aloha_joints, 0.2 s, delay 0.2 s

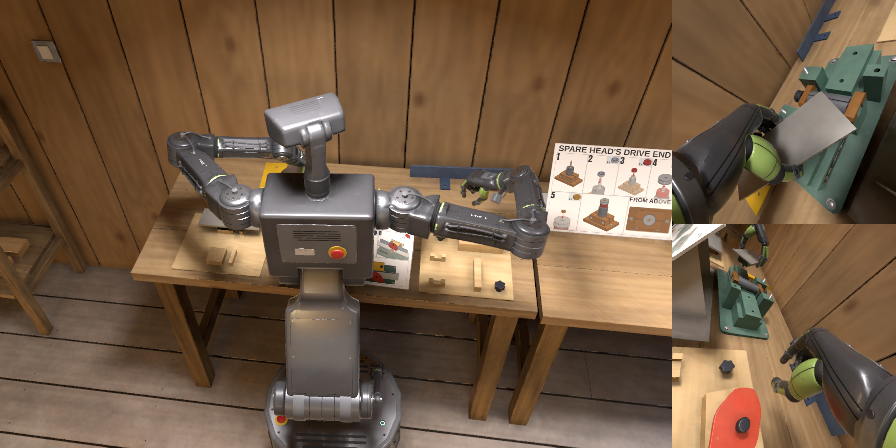R joints 95 108 -106 102 138 -56 -77, 332 -447 167, 17 20 -96, 62 74 26, 14, tips 15 26 124, 15 67 125, 6 43 74, -10 40 66, -21 39 59. L joints 90 44 -101 123 55 -55 52, 427 64 151, 0 0 -100, -77 63 0, 67, tips 18 -7 125, 21 -90 126, 4 -87 125, -13 -90 121, -27 -89 109. Torso joints 467. Base. Camera -1079 -141 1501, 69 6 -72, 5 -100 -3
[1.567, 0.765, -1.755, 2.152, 0.962, -0.955, 0.907, 0.69, 0.018, -0.007, 0.125, 0.021, -0.090, 0.126, 0.004, -0.087, 0.125, -0.013, -0.090, 0.121, -0.027, -0.089, 0.109, 1.651, 1.892, -1.850, 1.788, 2.405, -0.980, -1.344, 0.14, 0.015, 0.026, 0.124, 0.015, 0.067, 0.125, 0.006, 0.043, 0.074, -0.010, 0.040, 0.066, -0.021, 0.039, 0.059, 0.467, 0.000, 0.000, 0.000]

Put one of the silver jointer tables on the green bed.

[1.500, 0.671, -1.721, 2.182, 0.781, -1.218, 1.307, 0.54, 0.018, -0.049, 0.116, 0.021, -0.067, 0.124, 0.005, -0.076, 0.123, -0.012, -0.084, 0.121, -0.027, -0.088, 0.110, 1.651, 1.894, -1.850, 1.790, 2.405, -0.980, -1.345, 0.14, 0.016, 0.026, 0.124, 0.014, 0.067, 0.125, 0.006, 0.044, 0.074, -0.010, 0.040, 0.066, -0.021, 0.040, 0.059, 0.467, 0.000, 0.000, 0.000]
